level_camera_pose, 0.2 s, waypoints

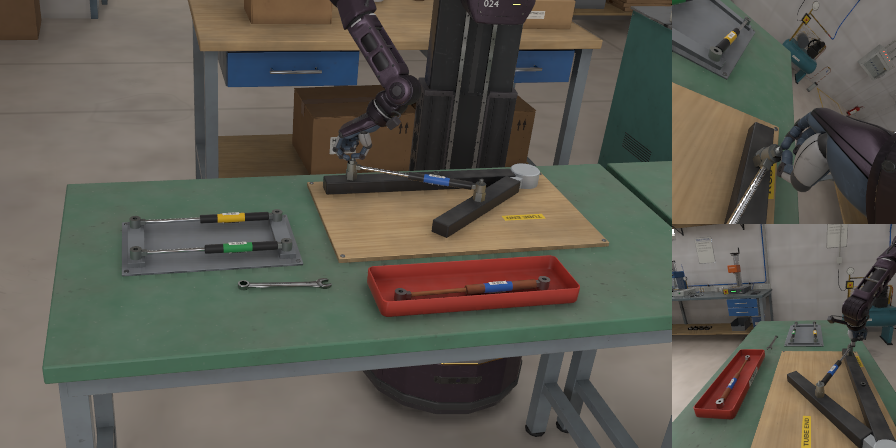R 81 777 1707, -1 100 0, -98 -1 17, 0, tips 10 35 87, 16 48 90, 6 36 57, -8 34 50, -18 34 45. Base. Camera 843, 3 48 88, 100 -6 0
R520694677499600500402499517000t500500500i500500500m500500500r500500500l500500500 B500500500

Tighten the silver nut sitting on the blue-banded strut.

R521694675499600500401499517015t503484505i498509501m500501504r500500503l501499504 B500500501
